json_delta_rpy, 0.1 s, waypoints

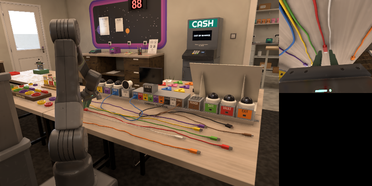R 447 358 34, 2 49 -87, -100 5 0, 23. Base. Camera -304 -561 453, 80 53 -29, 55 -84 -3

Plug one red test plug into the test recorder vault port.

{"arm": {"position": {"x": 0.5, "y": 0.0, "z": -7.5}, "rotation": {"roll": 0.0, "pitch": 0.0, "yaw": 0.5}}, "base": {"forward": -0.5, "left": -0.3, "turn_left": 0.0}}
